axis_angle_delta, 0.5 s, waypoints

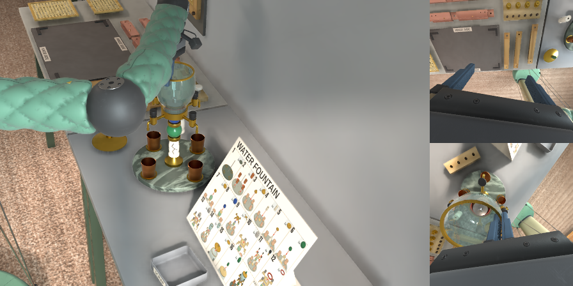R 707 31 343, -8 -14 -99, -48 -86 16, 4. L 519 636 477, 0 0 -100, 0 -100 0, 110. Base. Camera 631 -1426 1185, 12 80 -58, 99 -11 5

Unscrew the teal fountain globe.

right position: 5.3 0.1 0.1; rotation: 0.00 0.00 1.00 60.5; gripper: 0.0
left position: 0.0 0.0 0.0
base: 0.0 0.0 0.0
